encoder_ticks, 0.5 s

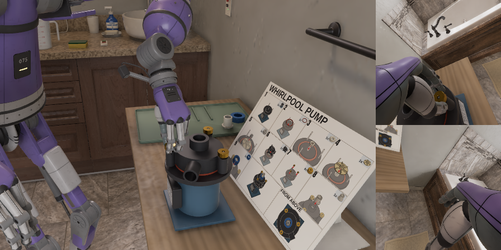R joints 16 27 25 130 36 -94 1, 391 -344 222, 0 0 -100, 100 0 0, 96, tips 15 -12 123, 21 106 124, 4 106 125, -13 107 122. L joints 119 29 -123 109 47 -40 70, 487 12 201, -1 1 -100, -82 58 1, 18, tips 15 -30 124, 24 -62 125, 6 -63 124, -10 -42 57. Torso joints 469. Base. Camera 828 -572 596, -40 80 -45, 89 45 1
2235,2357,2329,3531,2459,975,2057,96,15,-12,123,21,106,124,4,106,125,-13,107,122,3402,2377,651,3291,2580,1594,2850,18,15,-30,124,24,-62,125,6,-63,124,-10,-42,57,469,0,0,2048

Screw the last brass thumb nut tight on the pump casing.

2234,2357,2328,3529,2458,977,2056,96,15,-12,123,21,106,124,4,106,125,-13,107,122,3530,2297,450,3211,2895,1934,2444,3,15,-40,121,23,-57,123,6,-60,123,-10,-42,57,470,0,0,2048
